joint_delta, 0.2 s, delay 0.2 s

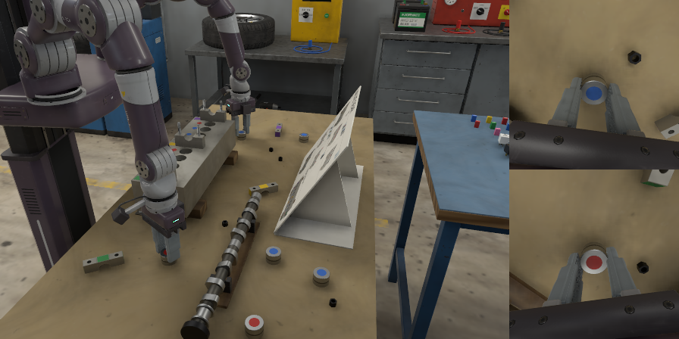R joints 34 50 30 91 -3 9 -83, 358 -393 31, 0 -1 -100, -78 63 0, 34. L joints 13 52 29 84 1 15 -68, 442 274 31, 0 -1 -100, 80 59 -1, 33. Torso joints 798. Base. Camera 617 -1061 627, -8 87 -49, 100 9 0

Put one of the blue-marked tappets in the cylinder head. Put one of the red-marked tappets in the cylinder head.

R491436492546518526467467 L486510474469495549491467
